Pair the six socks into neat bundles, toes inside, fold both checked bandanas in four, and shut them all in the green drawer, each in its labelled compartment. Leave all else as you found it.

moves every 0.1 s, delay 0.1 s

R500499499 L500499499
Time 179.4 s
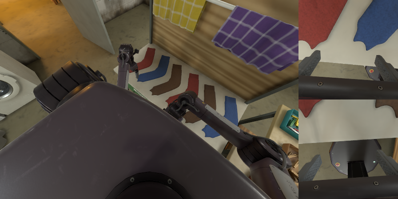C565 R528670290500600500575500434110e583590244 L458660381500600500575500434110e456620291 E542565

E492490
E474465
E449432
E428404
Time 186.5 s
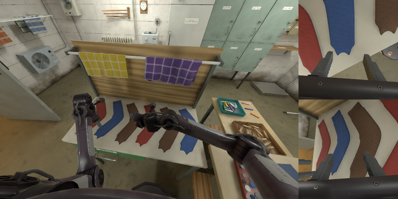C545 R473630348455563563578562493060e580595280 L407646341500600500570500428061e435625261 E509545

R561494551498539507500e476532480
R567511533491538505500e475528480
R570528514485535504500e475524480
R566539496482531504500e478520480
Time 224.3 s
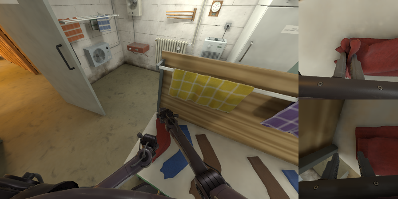C545 R517669375496582557506557418036e551620259 L494679302500600501579499561008e430627242 E509545

R508486489497502495500
R511487484495502493500
R513488481494503491500
R514488480493503490500
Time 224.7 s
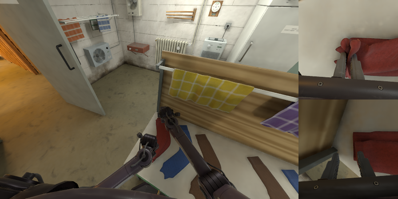C545 R521664370506585552508551415036e554620259 L494679302500600501579499561009e430627242 E509545

R513490481493503491500
R510491484494502492500
R507493488496502494500
R505495492498501497500
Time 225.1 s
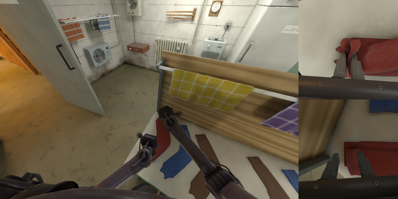C545 R526659362519588544511542410036e560619260 L494679302500600501579499561009e430627242 E509545

R502498496499500499500
hold
R500500499
hold
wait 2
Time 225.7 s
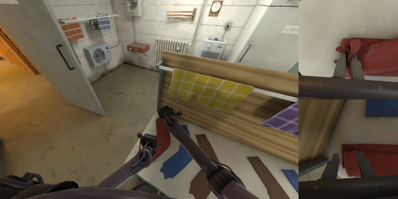C545 R527659361521588542512541409036e562618261 L494679302500600501579499561009e430627242 E509545

Le503501491
hold
Le504500489
hold
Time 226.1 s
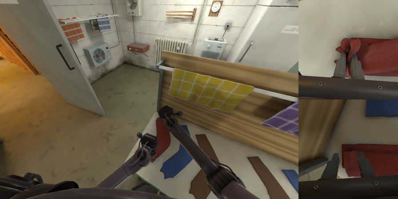C545 R527659361521588542512541409036e562618261 L494679303500600501580500561008e430627240 E509545

Le505500492
L499502498
R502499498499500500500 L498501497499500500500
R504498495 L497500496
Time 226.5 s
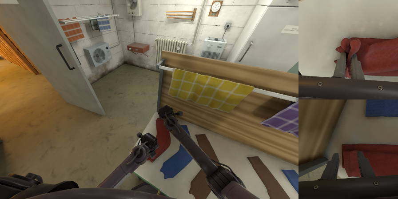C545 R527659361521588542512541409036e562618261 L494679302500600501579500561009e431627237 E509545

R508498491499500501500 L496498494e501499494
R512498488498501501500 L496497492
R515498486 L495497491500499500500
R517498484499500500500 L494497490
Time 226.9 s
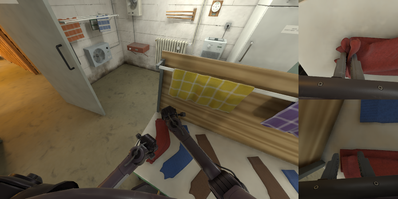C545 R531658357520590540511538408036e564620257 L492678300500600500579500561008e431627234 E509545

R519498484 L493497490499499500500
R519498484 L494498490500499500500
R519499484 L494498490500498500500
R519499484 L495497491500498500500
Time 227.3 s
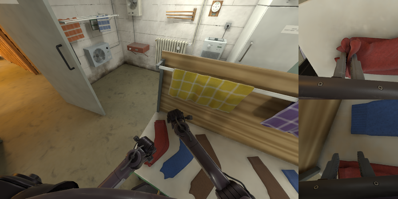C545 R539658350520590539511538408036e568622250 L489677296500600499578500562008e427626231 E509545

R519499485 L497495494501498500500
R519499485 L500493497501497499500
R520500485 L503490501502496499500
R520500485 L505487504502496499500
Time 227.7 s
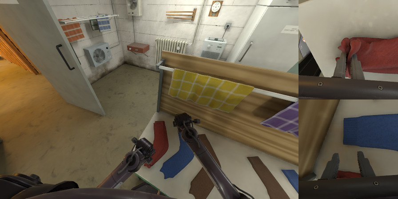C545 R548657344520590539511538408036e572623242 L489675294501600500576499565008e425625229 E509545

R520500485 L505486505502496499500
R519499485 L506486505502496499500
R519499485 L507486507503495498500
R520499486 L508486508503494498500
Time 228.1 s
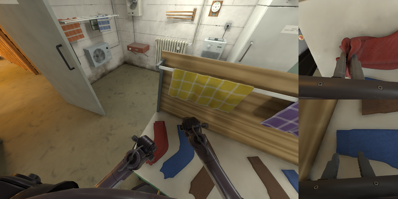C545 R557657338520590539511538408036e573624233 L491669297502600504571495570008e425625232 E509545

R519500486 L509487509502493498500
R519500485 L509488511502493498500
R520499485 L510488511502492498500
R519499485 L510489511502491498500
